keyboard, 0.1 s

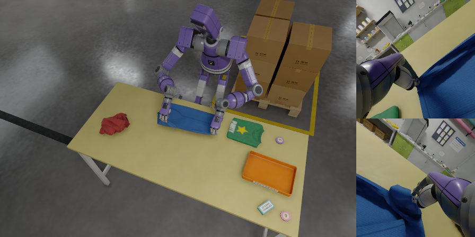R -158 1352 993, -8 98 -18, -36 -19 -91, 0, tips 17 46 121, 22 58 126, 5 53 124, -12 51 122. L 175 1388 897, -7 98 -17, 36 19 91, 0, tips 16 -44 122, 16 -57 126, 3 -56 125, -12 -50 122. Base. Camera 1432, -4 80 60, 100 5 0

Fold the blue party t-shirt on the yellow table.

R> d4 r5 w7 k1 L> d1 w2 k1
